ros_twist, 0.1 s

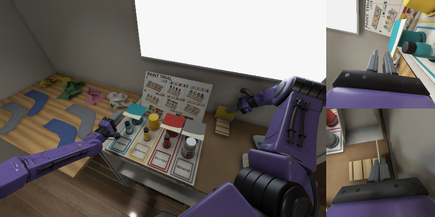R 421 -668 111, 52 38 -76, 64 -76 5, 6. L 661 -52 161, 64 -77 -1, -1 0 -100, 18. Base. Camera 122 -39 684, 63 -33 -70, -47 -88 0

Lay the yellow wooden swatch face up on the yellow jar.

right_twist: {linear: {x: 0.002, y: -0.003, z: 0.096}, angular: {x: 0.00, y: 0.00, z: 0.00}}
right_gripper: {position: 0.000}
left_twist: {linear: {x: -0.118, y: 0.007, z: 0.025}, angular: {x: -0.04, y: -0.26, z: -0.08}}
left_gripper: {position: 0.018}
cmd_vel: {linear: {x: 0.000, y: 0.000}, angular: {z: 0.00}}
